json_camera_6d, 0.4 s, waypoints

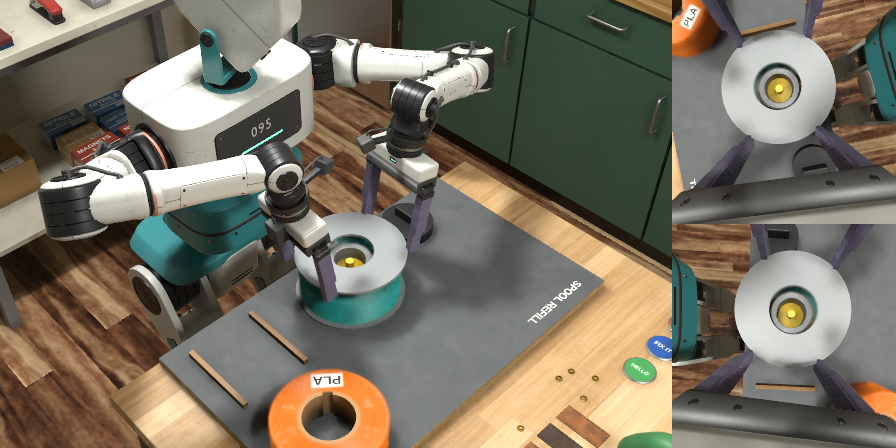R -47 84 1515, 15 65 74, 61 53 -59, 111. L 97 7 1591, -12 81 58, -63 -51 59, 111. Base. Camera 1203, -2 -73 -68
{"right": {"position": [-0.047, 0.084, 1.515], "rotation": [0.776, -0.543, 0.321, 0.613, 0.530, -0.586], "gripper": 0.111}, "left": {"position": [0.097, 0.007, 1.591], "rotation": [-0.769, 0.295, -0.567, -0.628, -0.511, 0.587], "gripper": 0.111}, "base": [0.000, 0.000, 0.000]}

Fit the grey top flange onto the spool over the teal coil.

{"right": {"position": [-0.044, 0.086, 1.520], "rotation": [0.771, -0.558, 0.306, 0.613, 0.523, -0.592], "gripper": 0.110}, "left": {"position": [0.092, 0.012, 1.596], "rotation": [-0.780, 0.277, -0.561, -0.612, -0.526, 0.591], "gripper": 0.110}, "base": [0.000, 0.000, 0.000]}
